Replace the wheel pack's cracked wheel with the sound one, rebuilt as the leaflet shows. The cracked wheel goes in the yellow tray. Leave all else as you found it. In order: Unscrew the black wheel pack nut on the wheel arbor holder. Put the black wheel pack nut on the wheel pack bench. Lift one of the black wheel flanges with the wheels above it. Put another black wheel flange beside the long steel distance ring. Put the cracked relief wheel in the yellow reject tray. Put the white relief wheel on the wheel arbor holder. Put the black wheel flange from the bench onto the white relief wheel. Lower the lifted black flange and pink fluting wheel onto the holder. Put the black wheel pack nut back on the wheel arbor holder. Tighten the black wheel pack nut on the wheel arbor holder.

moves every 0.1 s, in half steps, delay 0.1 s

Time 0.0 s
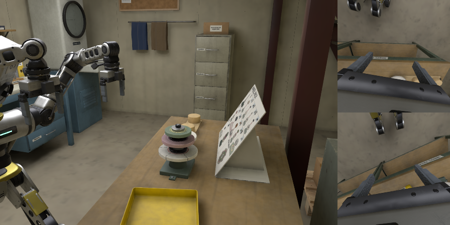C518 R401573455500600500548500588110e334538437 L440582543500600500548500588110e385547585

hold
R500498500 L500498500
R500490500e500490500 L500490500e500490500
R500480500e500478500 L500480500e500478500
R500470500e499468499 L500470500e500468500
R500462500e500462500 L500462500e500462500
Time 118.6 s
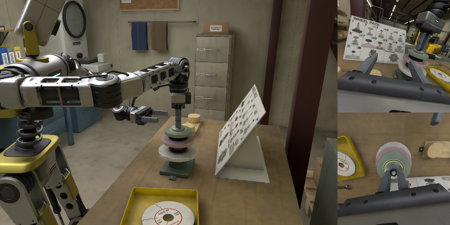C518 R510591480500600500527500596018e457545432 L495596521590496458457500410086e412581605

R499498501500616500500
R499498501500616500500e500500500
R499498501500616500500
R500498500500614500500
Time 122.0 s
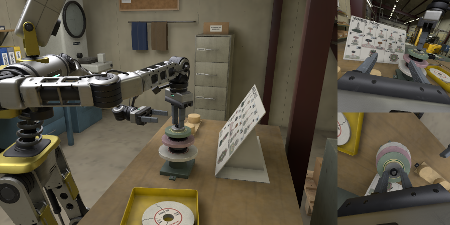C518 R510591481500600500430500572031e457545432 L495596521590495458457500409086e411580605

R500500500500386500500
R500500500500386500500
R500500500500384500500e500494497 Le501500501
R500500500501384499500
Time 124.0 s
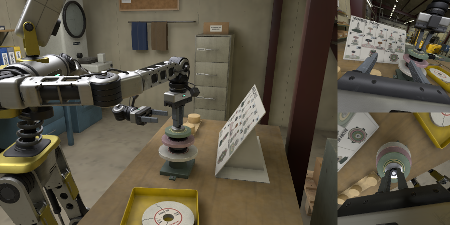C518 R510591481500600500422500438018e457544432 L495596521590495457457500410086e411581605

R500500500500614500500
R500500500500614500500
R500500500500612500500e500498503
R500500500500612500500
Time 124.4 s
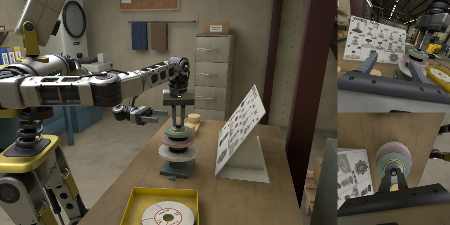C518 R510591481500600500402500518018e457544432 L495596521590496457457500410086e411581605

R500500500500614500500
R500500500500614500500
R500500500500612500500e500498500
R500500500500612500500
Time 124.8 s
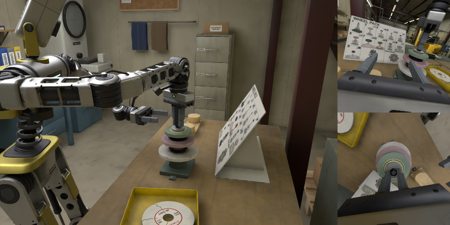C518 R510591481500600500448500586018e457545432 L495596521590495458457500409086e411581605

R500500500500614500500
R500500500500614500500
R500500500500612500500e501500499
R500500500501614501500
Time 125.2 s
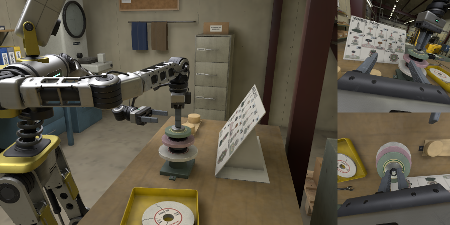C518 R510591480500600500530500596018e457545432 L495596521590496457457500410086e411581605

R500500500501614501500
R500500500500614500500
R499500501500616500500e501496499
R499500501500608500500
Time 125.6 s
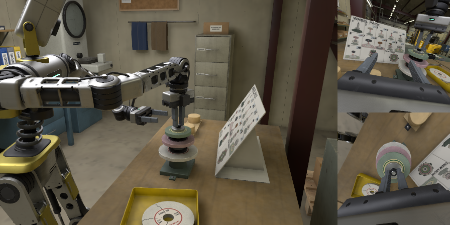C518 R510591480500600500591500541018e457546432 L495596521590496457457500410086e411581605

R500500500500568500500
R500500500500528500500
hold
hold
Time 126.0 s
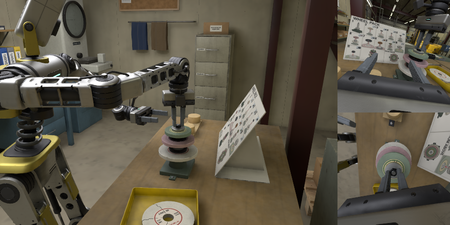C518 R510591480500600500599500513018e457546432 L495596521590496457457500410086e411581605

hold
hold
hold
R500502500
hold
hold
R500502500500502500516
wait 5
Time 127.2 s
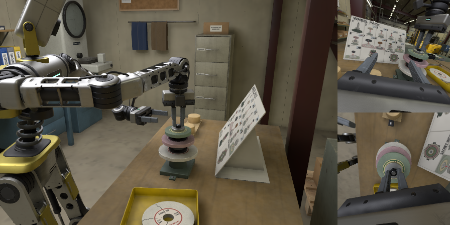C518 R510591480500600500599500512034e457546432 L495596521590496457457500410086e411581605

hold
hold
R500484500
R500458500
R483442493500500500540
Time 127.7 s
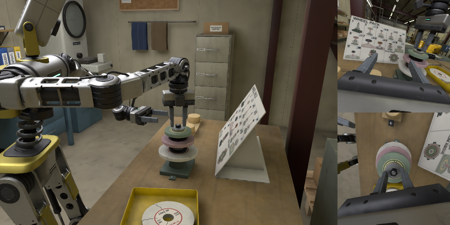C518 R510589480500600500599500512034e457544432 L495596521590496457457500410086e411581605

R456444480500500500540
R434456463500500500540e488480417
R416472453500500500540e480470402
R403482449e471472400
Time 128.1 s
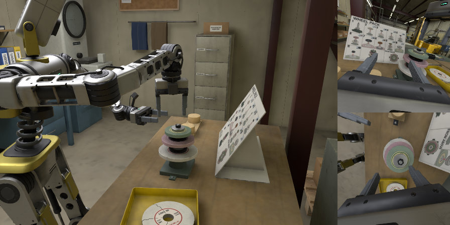C518 R499578475501600500599499512095e455539417 L495596521590495457457500410086e411581605

R401486449e465472407
R411486456e464472423
R428490463e471484445
R453494477e479494463
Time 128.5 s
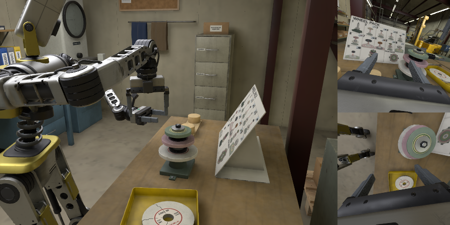C518 R480575465501600500599499512110e448534400 L495596521590495457457500410086e411581605

R480498490
hold
R500500500
hold
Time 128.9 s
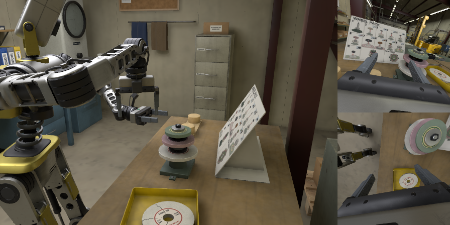C518 R475574462500600500599500512110e446533398 L495596521590496457457500410086e411581605

hold
hold
hold
hold
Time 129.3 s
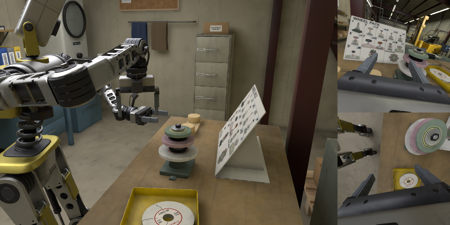C518 R475574462500600500599500512110e446533398 L495596521590495458457500410086e411581605

hold
hold
hold
hold
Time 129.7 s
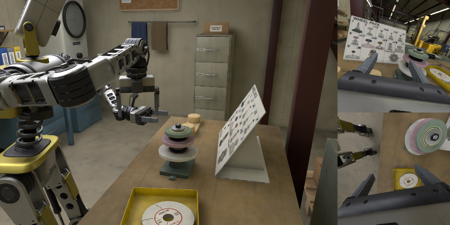C518 R475574462500600500599500512110e446533398 L495596521590496457457500410086e411581605

done
